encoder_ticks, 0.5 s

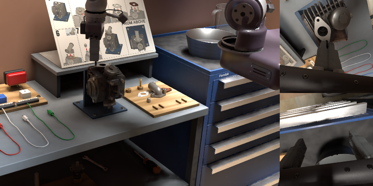R joints -8 -2 39 120 0 23 8, 314 -155 222, 0 0 -100, 0 100 0, 94. L joints 34 30 39 64 0 47 18, 445 445 197, 0 0 -100, -78 62 0, 4. Torso joints 843. Base. Camera -792 1210 703, 72 -56 -40, -59 -80 6
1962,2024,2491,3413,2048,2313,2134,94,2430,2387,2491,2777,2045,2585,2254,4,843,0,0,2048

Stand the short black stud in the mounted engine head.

1965,2022,2492,3416,2049,2310,2130,94,2427,2381,2487,2782,2045,2592,2109,0,843,0,0,2048
